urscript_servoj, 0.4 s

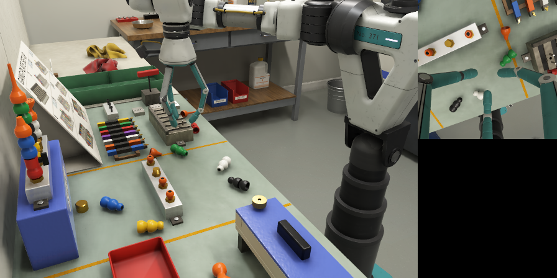R joints 93 60 -75 110 -86 104 21, 456 -236 138, 0 0 -100, -87 -50 0, 39, tips 0 -26 199, 23 13 199, -23 13 199. Torso joints 312. Base. Camera 796 504 510, -44 -77 -47, -87 50 -1
servoj([1.6172, 1.0441, -1.3009, 1.9226, -1.5008, 1.8125, 0.3613])
rq_move(198)
set_thumb([0.000, -0.026, 0.199])
set_index([0.023, 0.013, 0.199])
set_middle([-0.023, 0.013, 0.199])
set_torso([0.312])
set_base([0.000, 0.000, 0.0000])

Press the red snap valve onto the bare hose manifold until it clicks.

servoj([1.5068, 1.4070, -1.2379, 2.0903, -1.4399, 1.5287, 0.6363])
rq_move(215)
set_thumb([0.000, -0.019, 0.199])
set_index([0.017, 0.010, 0.199])
set_middle([-0.016, 0.009, 0.199])
